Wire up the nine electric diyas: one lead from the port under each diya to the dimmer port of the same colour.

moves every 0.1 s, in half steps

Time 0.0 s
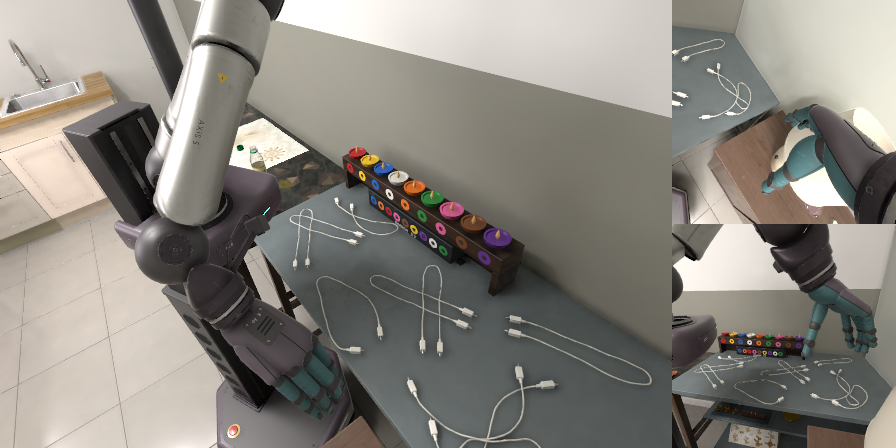C540 R473615311500600500587500452096t515488623i521606624m504606625r487607622l472604602e469512389

R498500501
B500500502
B500499509
B500497518
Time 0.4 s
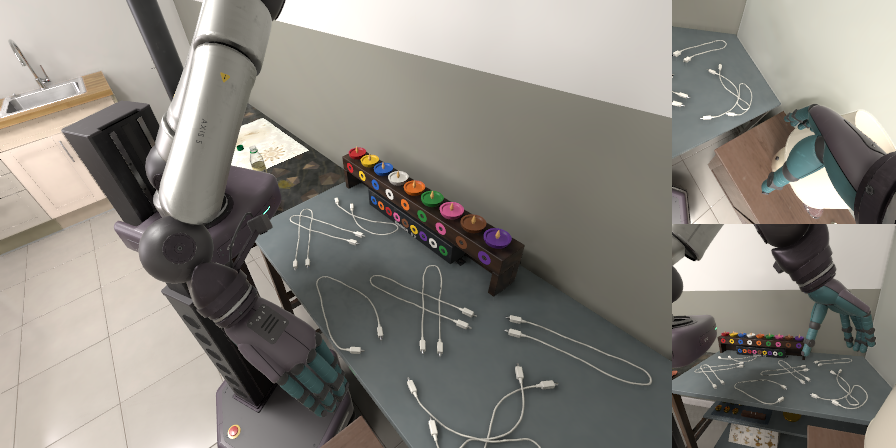C540 R474615312500600500588500453096t515488623i521606624m504606625r487607622l472604602e469512390

B500495528
R496498499 B500494536
B499493544
B499491552
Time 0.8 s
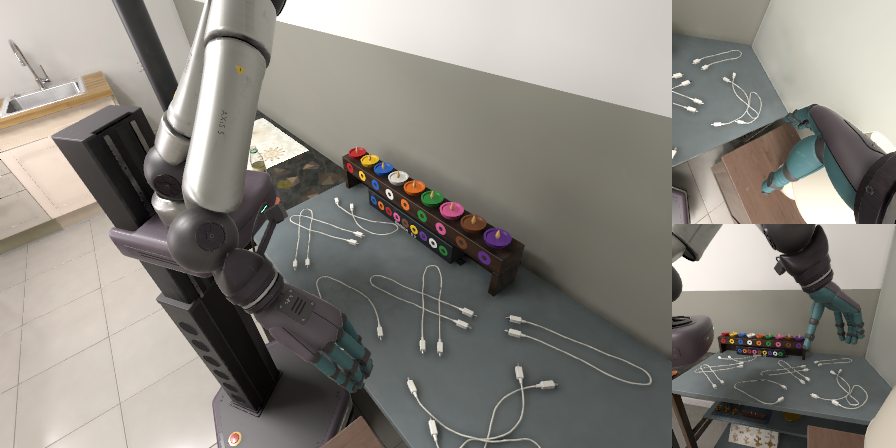C540 R481615318500600500592500462096t515488623i521606624m504606625r487607622l472604602e469512395

B500490559
B500489565
B500489570
B500488574
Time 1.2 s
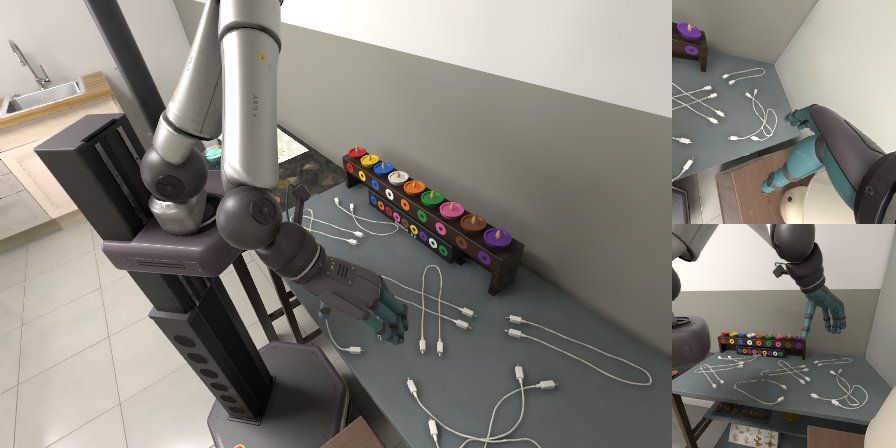C540 R496615333500600500599500483096t515488623i521606624m504606625r487607622l472604602e467512404

B500487577
B500487580
B500487582
B500486582
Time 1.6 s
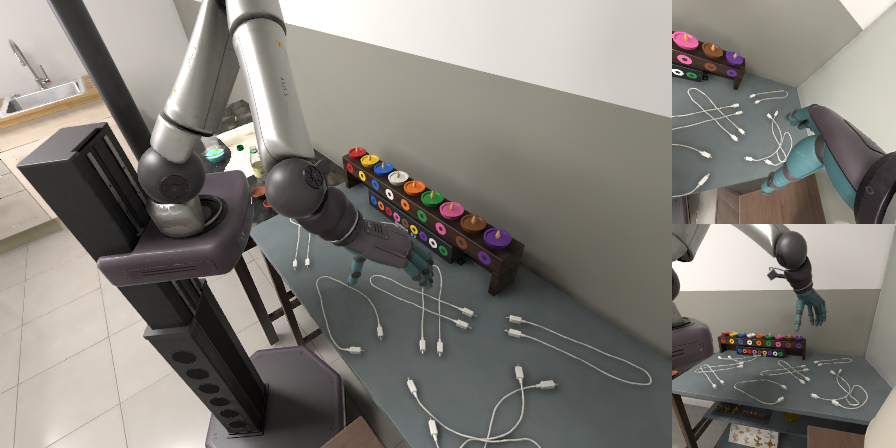C540 R508615353500600500600500507096t515488623i521606624m504606625r487607622l472604602e463512415

B500486581
B500487580
B500488577
B500488573
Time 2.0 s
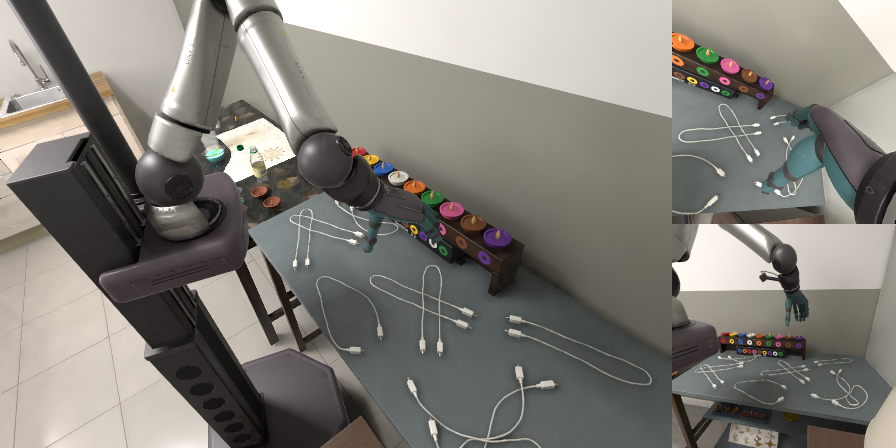C540 R514615375500600500595500531096t515488623i521606624m504606625r487607622l472604602e456512424

B500489568
B500490563
B500491557
B499492550
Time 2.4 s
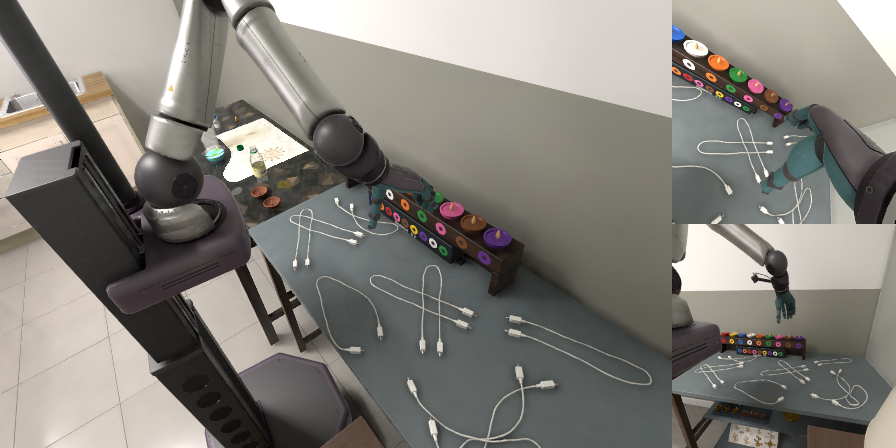C540 R516615392500600500588500548096t515488623i521606624m504606625r487607622l472604602e449512430

B499493542
B500494533
B500496525
B500497516
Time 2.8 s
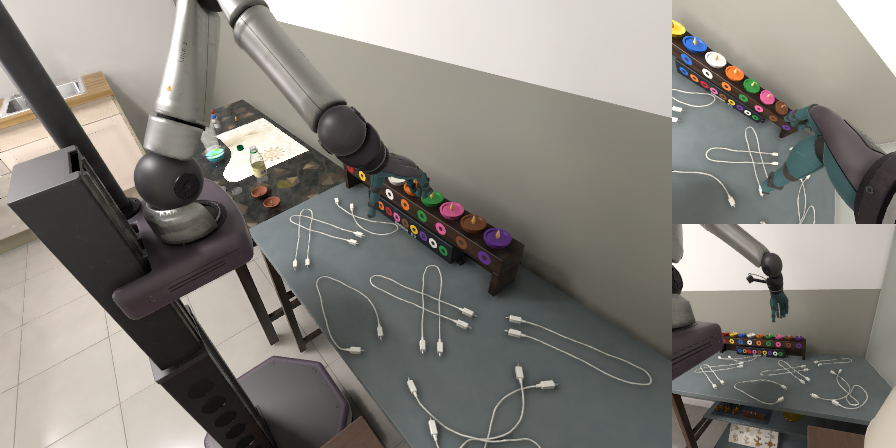C540 R515615400500600500583500555096t515488623i521606624m504606625r487607622l472604602e445512433

hold
hold
hold
hold
hold
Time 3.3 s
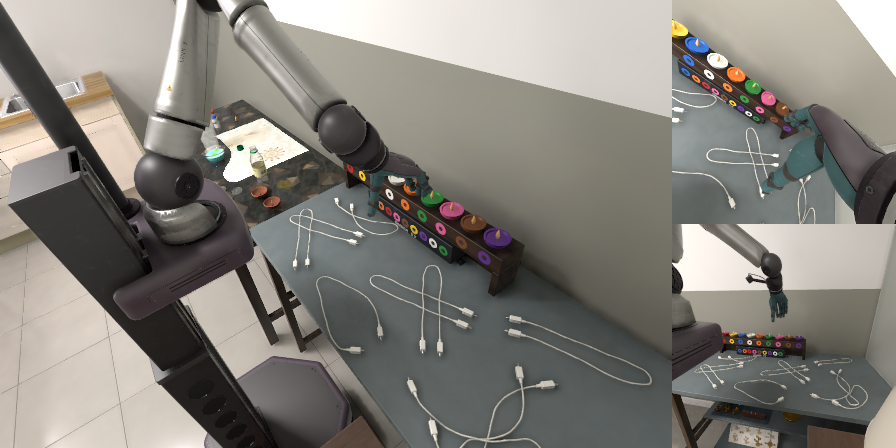C540 R515615401500600500583500556096t515488623i521606624m504606625r487607622l472604602e444512433

R499506499e500508500
R499520499e500522500
R499538499e500538500
R500554497e504552502
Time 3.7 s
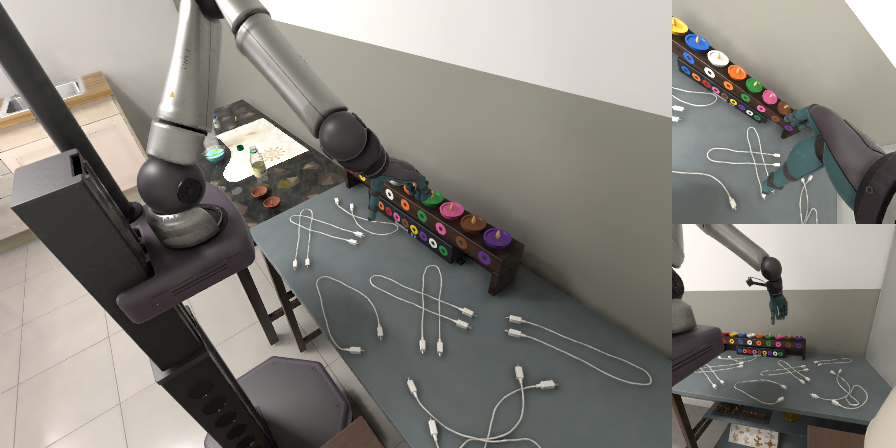C540 R515619402500600500583500556096t515488623i521606624m504606625r487607622l472604602e444515433

R499564496e507560502
R499564496e507562502
R497562497e504560502
R499558499e501556501
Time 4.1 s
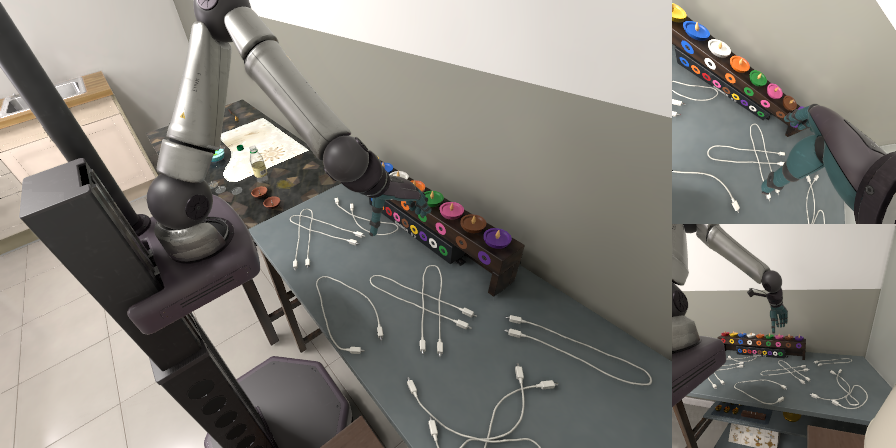C540 R515628401500600500583500556096t515488623i521606624m504606625r487607622l472604602e445525433

R499556499e500556500
R499556499e500556500
R499552499e497554500
R499544499e492550500
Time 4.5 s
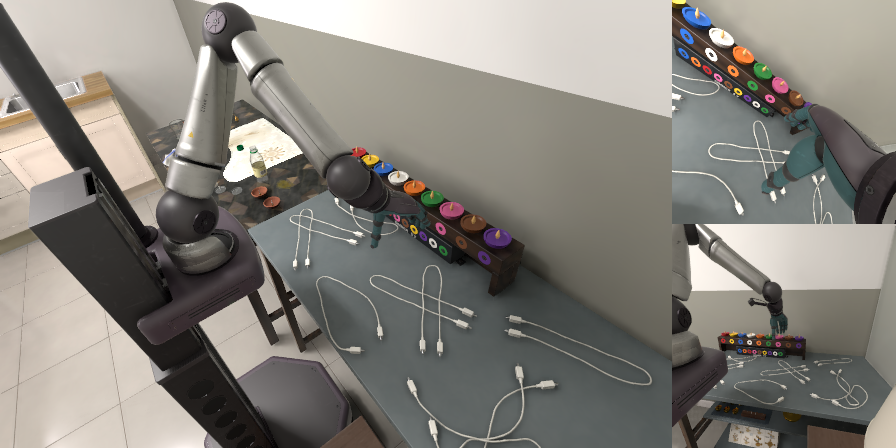C540 R515639401500600500583500556096t515488623i521606624m504606625r487607622l472604602e445534433

R499528499e490536498
hold
hold
hold
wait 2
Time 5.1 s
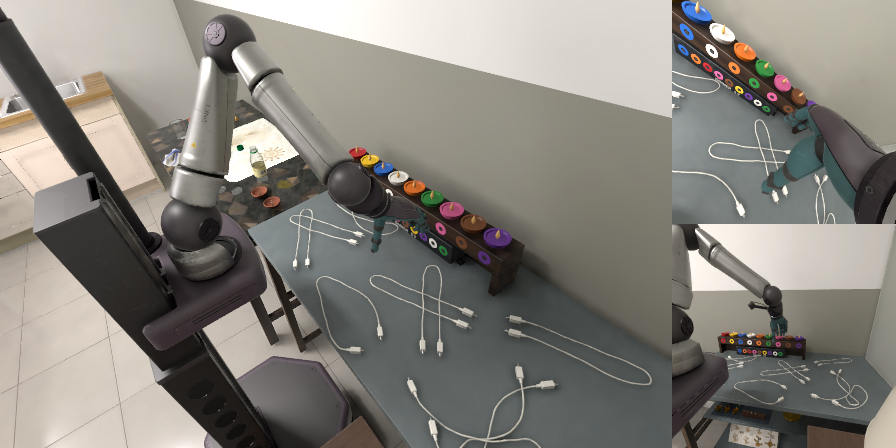C540 R515641401500600500583500556096t515488623i521606624m504606625r487607622l472604602e444538433

Ri499500500m500490500r500497501
Ri497500500m500466493r500476499l501488505
Ri495500500m501445471r501442481l504457504
Ri495500500m502452457r502441455l507438480
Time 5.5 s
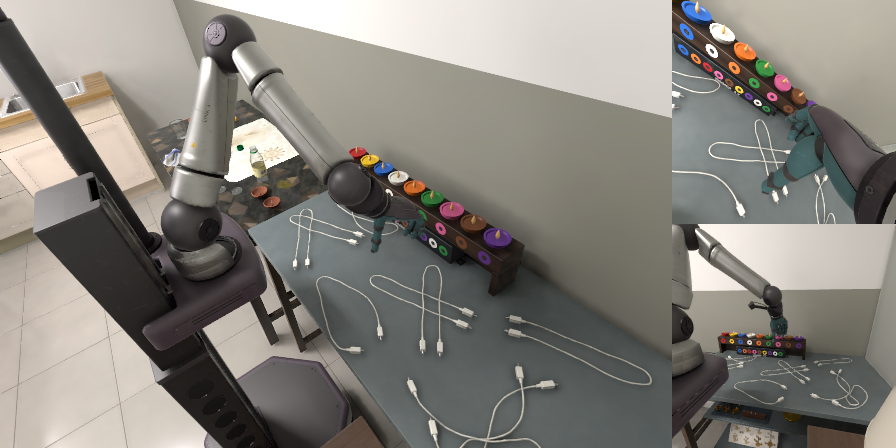C540 R515641401500600500583500556078t515488623i517605624m505558607r488561613l474574609e444538433

Rm501474462r502463451l505451456
Rr502490468l503479457
Rm501498493r501499489l500499476
Rm501500495l500501493
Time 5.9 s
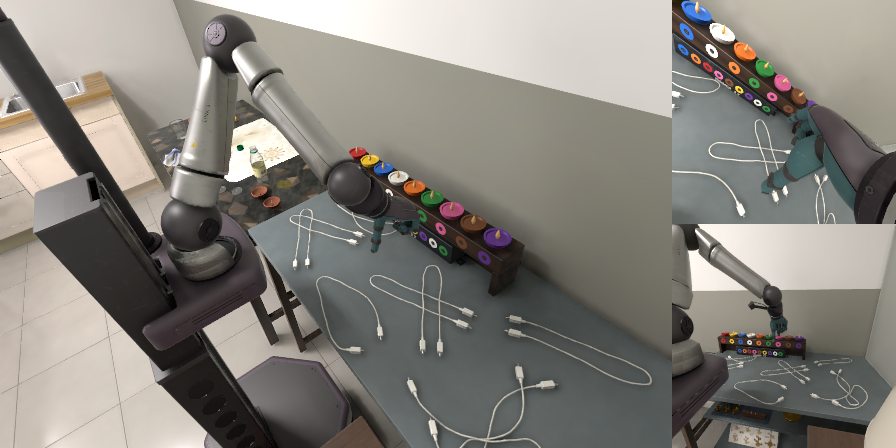C540 R515641401500600500583500556071t515488623i515605624m506543578r490540570l478539561e444538433

Rr500500496l501501497
hold
R501500499501502499500
R507504499504504496500
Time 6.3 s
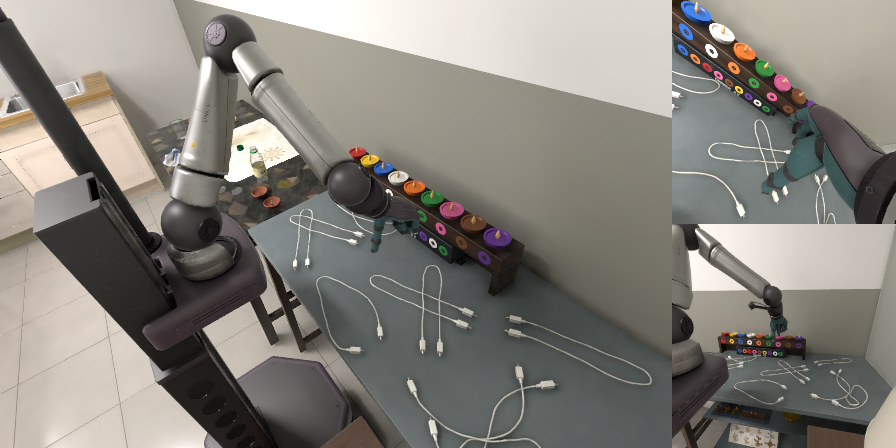C540 R516641402500600500583500556072t515488623i515605624m507544575r490540567l479540560e444539433

R514508498509508495500e514500489
R523512498512514492500e522500482
R530516497514518489500e528500477
R537518493519524485500e535500473
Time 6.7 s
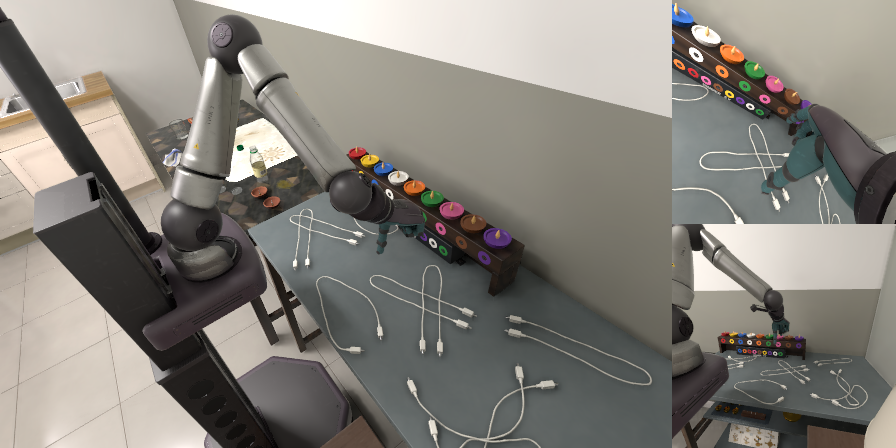C540 R519643402504600505586494550072t515488623i515605624m507544575r490540567l479540560e447539431

R541522488520530484500e541502464
R544524480523538484500e545500457
R546526470525544482500e547500450
R545528460526552484500e548502443
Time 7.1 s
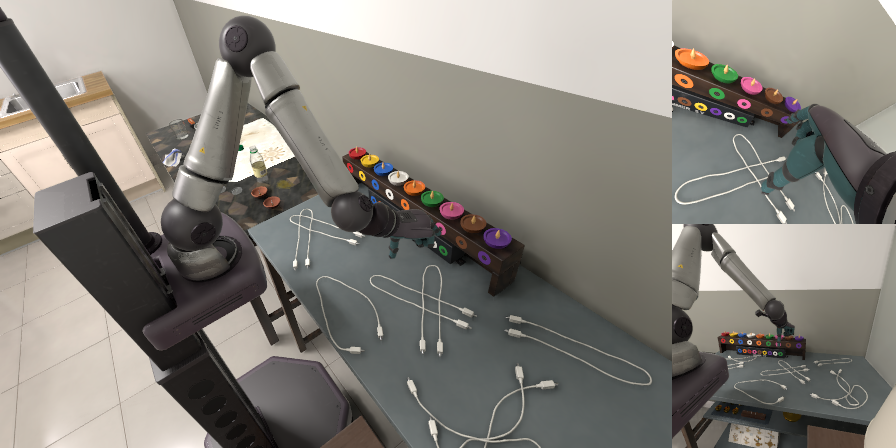C540 R527647400515598516593480531072t515488623i515605624m507544575r490540567l479540559e454539424

R539530452526556484500e548502438
R533534441526562487500e546502432
R523536434524564491500e543502426
R512538428526568495500e539502425
